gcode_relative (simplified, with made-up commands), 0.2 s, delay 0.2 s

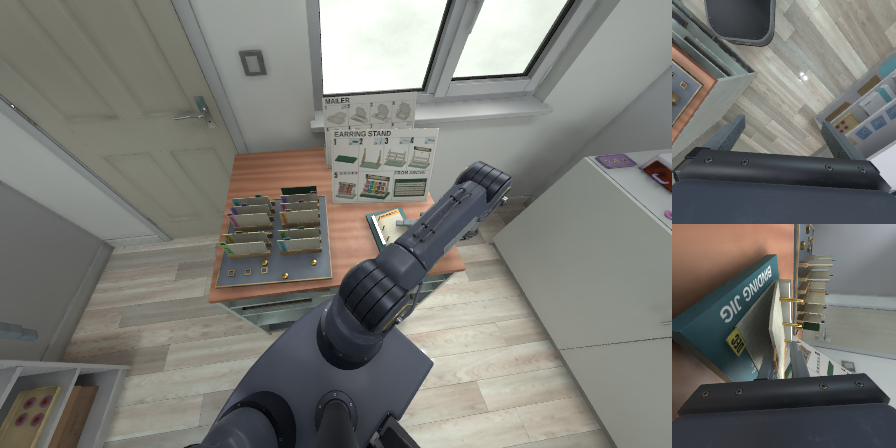R 177 -561 48, 82 50 -28, 17 26 95, 16. L 471 357 301, 0 0 -100, 0 100 0, 110. Base. Head -46 56. Camera 21 -53 756, 39 -40 -83, -72 -69 0

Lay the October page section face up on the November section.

T1 G91 G1 X-15.3 Y-23.7 Z0.3 A-3.8 B2.6 C0.0 S15.6
